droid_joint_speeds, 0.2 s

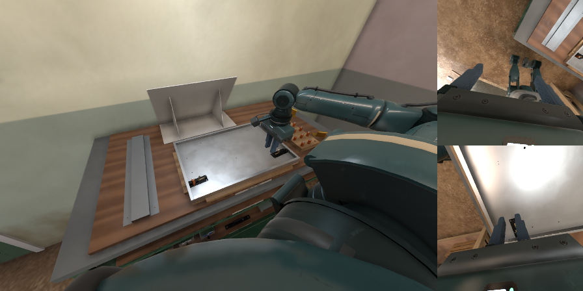R joints 97 103 -100 120 85 -89 -58, 294 -476 95, 0 -4 -100, 96 -27 1, 21. L joints 151 55 -113 110 -49 105 -126, 333 249 372, 0 0 -100, 0 -100 0, 110. Torso joints 387. Base. Head -39 42. Camera 94 -53 482, 58 -47 -67, -63 -78 0

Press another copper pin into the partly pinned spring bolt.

[-0.05, 0.32, 0.13, -0.60, 0.11, 0.00, -0.92, 0.81, 0.00, -0.01, 0.00, -0.01, 0.01, 0.01, 0.00, 0.00, -0.004, 0.000, 0.000, 0.00, 0.00, 0.00]
